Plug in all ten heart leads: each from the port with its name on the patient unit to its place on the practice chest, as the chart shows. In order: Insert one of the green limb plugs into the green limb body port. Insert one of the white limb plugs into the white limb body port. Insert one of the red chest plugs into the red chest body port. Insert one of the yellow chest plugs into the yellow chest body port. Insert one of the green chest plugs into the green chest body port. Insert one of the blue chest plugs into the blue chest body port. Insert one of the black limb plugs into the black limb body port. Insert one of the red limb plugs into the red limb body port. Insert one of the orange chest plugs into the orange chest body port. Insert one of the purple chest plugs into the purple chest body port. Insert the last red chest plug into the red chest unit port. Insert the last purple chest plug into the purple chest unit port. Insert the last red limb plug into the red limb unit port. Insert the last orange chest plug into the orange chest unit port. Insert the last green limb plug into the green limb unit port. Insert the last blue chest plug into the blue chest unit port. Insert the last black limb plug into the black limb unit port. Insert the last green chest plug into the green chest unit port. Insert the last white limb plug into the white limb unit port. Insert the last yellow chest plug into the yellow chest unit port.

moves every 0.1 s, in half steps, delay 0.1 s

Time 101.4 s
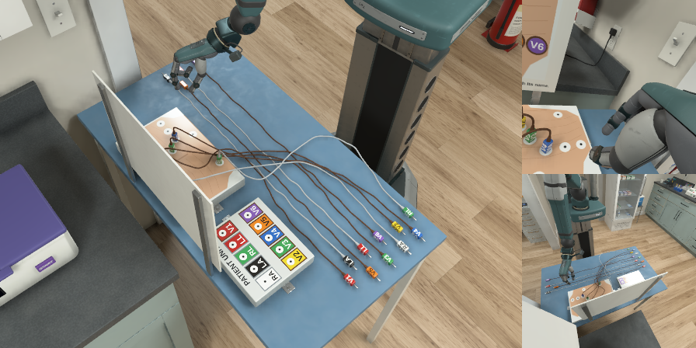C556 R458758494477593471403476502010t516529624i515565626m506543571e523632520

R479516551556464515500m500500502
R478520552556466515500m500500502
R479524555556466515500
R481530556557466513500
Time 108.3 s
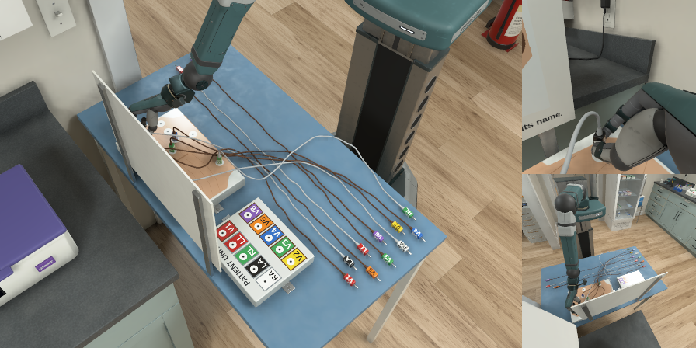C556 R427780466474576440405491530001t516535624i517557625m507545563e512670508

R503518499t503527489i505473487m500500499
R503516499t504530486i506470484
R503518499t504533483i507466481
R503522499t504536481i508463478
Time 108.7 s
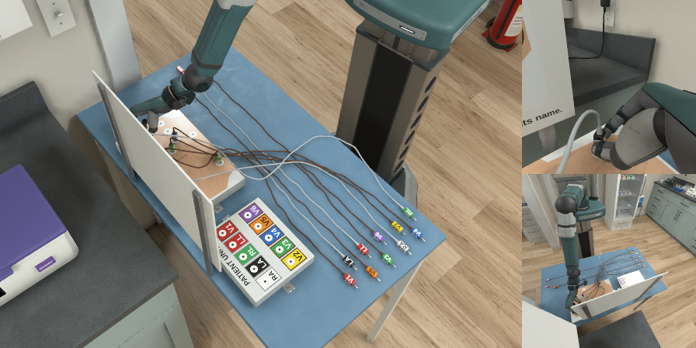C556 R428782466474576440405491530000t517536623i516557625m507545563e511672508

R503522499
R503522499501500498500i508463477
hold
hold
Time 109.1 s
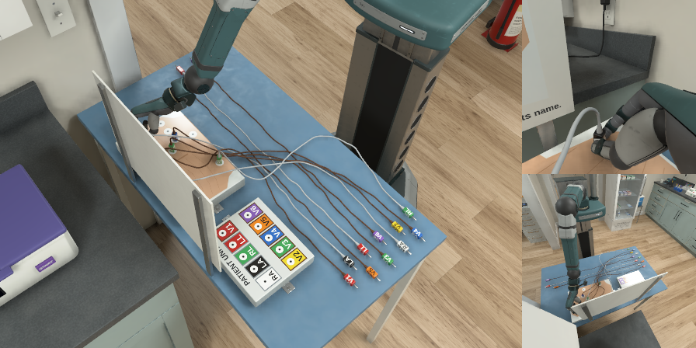C556 R428783466474575440405491530000t518537623i516557625m507545562e511673508

R501508498t501526488i505472486
R501500498t500508497i501491497
R501500498t500499500i500501500
R501500498t500497500i499503500
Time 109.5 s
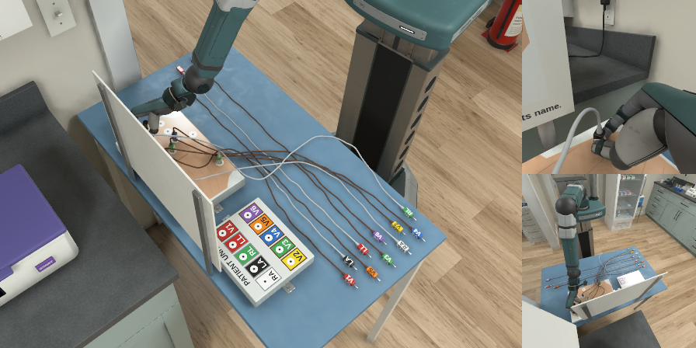C556 R428783466474576440405491530000t517536623i516558626m507545562e511672508

Rt501495500i500506500m500500501
R502496501t499494500i499505499m500500502
R506478510500502500500t498496501m500499507
R513456522m500499505
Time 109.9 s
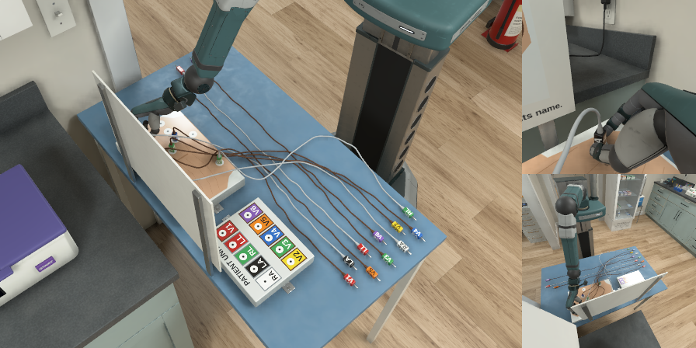C556 R428782467475576440405492530009t517530623i515564625m507545564e512670508

R528430528500502500500m500499507
R542412532503502499500i500499500m500500505
R550410546514494504500m500500505
R550422560529486510500t499499500i500500501
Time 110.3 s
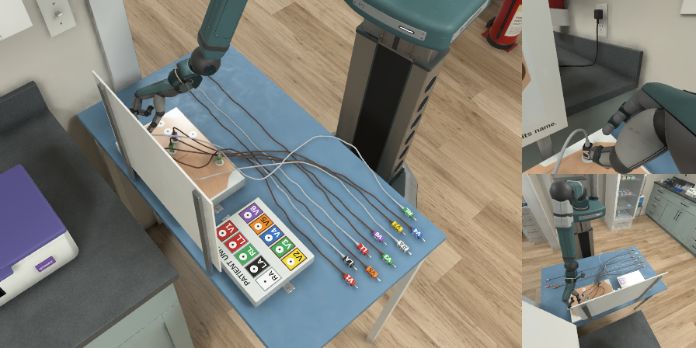C556 R433769472473576441405491531010t516529624i515565625m507543571e514656511

R542452571543480514500m499500502
R532480579554474515500
R525500580559470514500
R521508578561470515500i500500499
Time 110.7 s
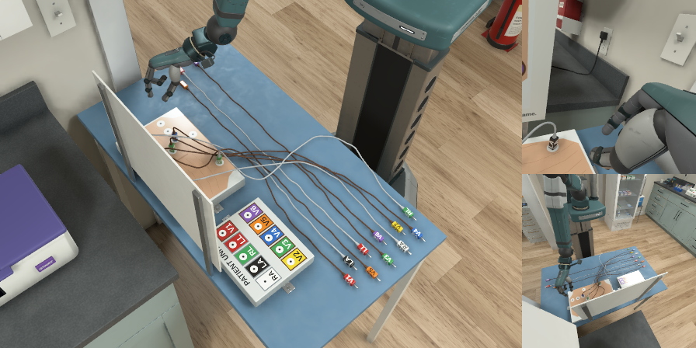C556 R443758491471590466404473508011t515528624i515565626m506543574e519638520

R521512578559470514500
R522516576560470512500
R525518573561470511500
R527520572559470510500
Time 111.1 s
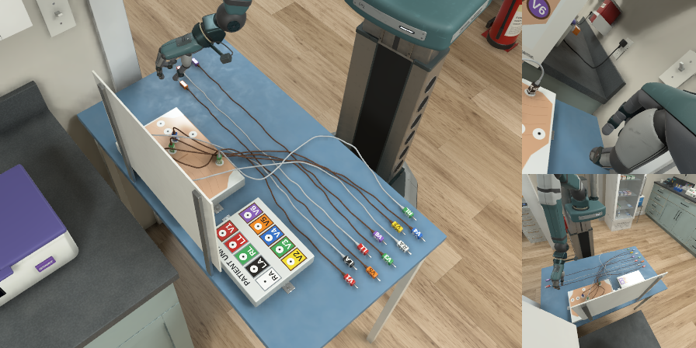C556 R447761507466594497409467477011t515528624i515565625m506543574e519637524

R527526572559470510500
R526534571560470508500
R521548571561470506500
R512560570560470505500
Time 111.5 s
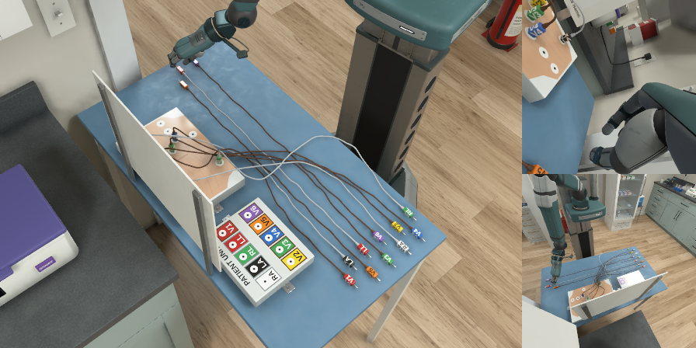C556 R453766524456585530420479444011t515528624i515565625m506543574e517640530

R497578563549478503500
R481588552536486502500
R478576538525490501500
R485554526516494500500
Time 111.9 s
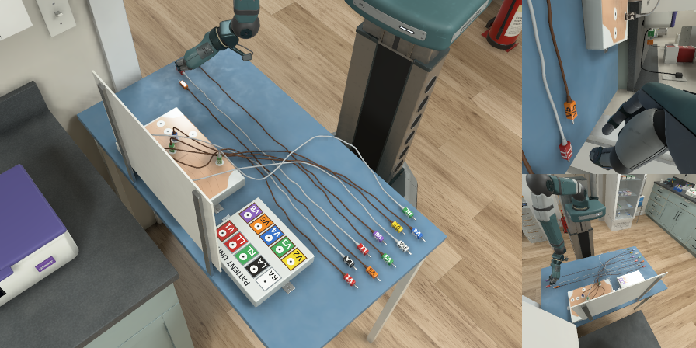C556 R451784539446567551433503426011t515528624i515565625m506543574e508659536

R493526512
hold
R500500500500500500500
hold
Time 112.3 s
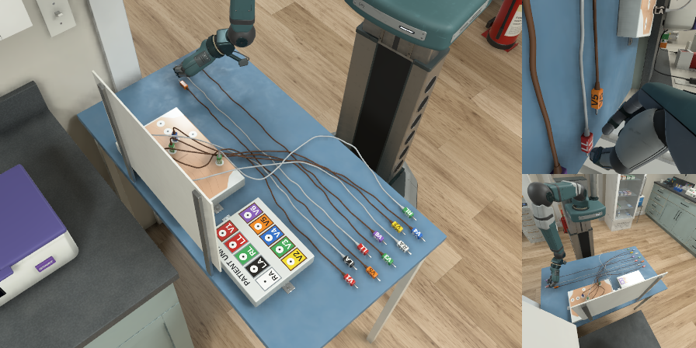C556 R450789541445564554434506425011t515528624i515565625m506543574e507662536

R500502500t500501500
R497512505t501506499i501496499m500500499
R493522508500502500500t500501500i500499500m501500500
R493522508t500505499i500496499m500500499
R494516506t500503501i500499501m500500501
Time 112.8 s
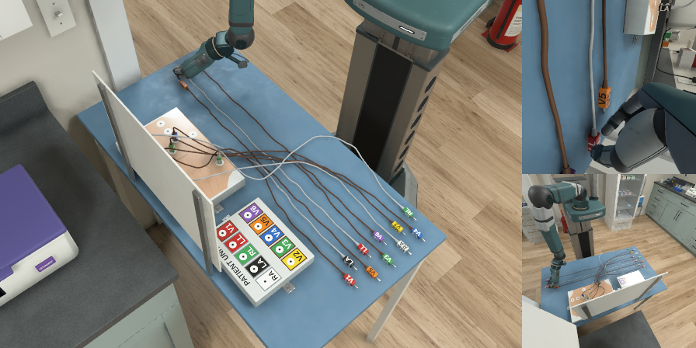C556 R449792542446564554433506426007t515531624i516563625m506543574e507665537

R498508503i500498501
R499502502t500503501i500498501
Rt500502500i500496500
R500502500500500500500t500506498i500495498m500500499
